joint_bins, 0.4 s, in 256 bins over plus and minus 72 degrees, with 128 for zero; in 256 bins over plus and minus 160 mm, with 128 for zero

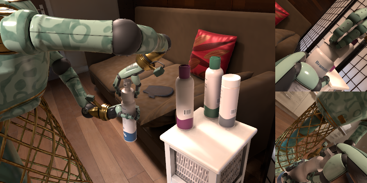R joints 81 31 78 73 -47 -83 -116, 341 -98 846, -8 16 -98, -82 55 16, 39, tips 18 12 105, 17 64 105, 3 62 105. L joints 30 2 75 53 -94 53 56, 345 -133 774, 15 -99 2, -99 -15 0, 3, tips 14 -27 101, 16 -47 101, 3 -38 103. Torso joints 675. Camera 125 -667 1162, 36 81 -46, 88 -46 -11

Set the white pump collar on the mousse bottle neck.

127 128 130 129 126 128 130 77 129 128 128 128 128 128 128 128 128 128 129 128 130 128 128 127 0 128 128 128 128 128 128 128 128 128 127
